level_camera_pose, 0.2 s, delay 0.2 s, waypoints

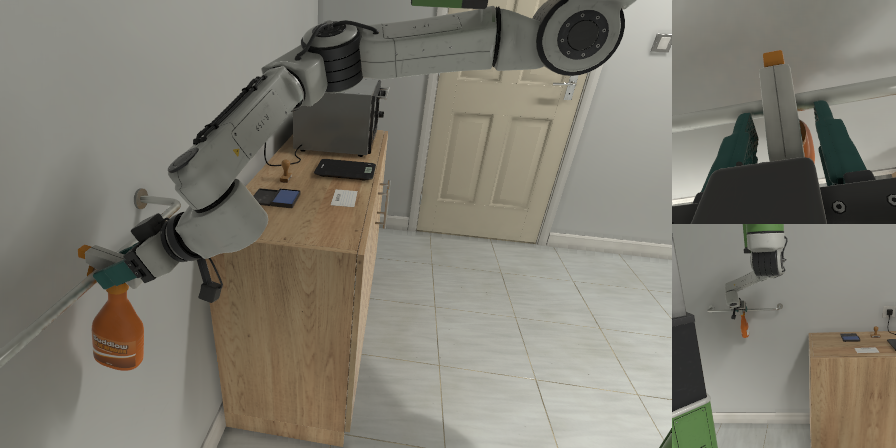R -320 374 534, -85 50 15, 17 0 99, 49. Camera 584, 2 47 88, 100 -4 0
R420594384415550515517500599049

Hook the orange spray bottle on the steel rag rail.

R422593383414549515517499599094
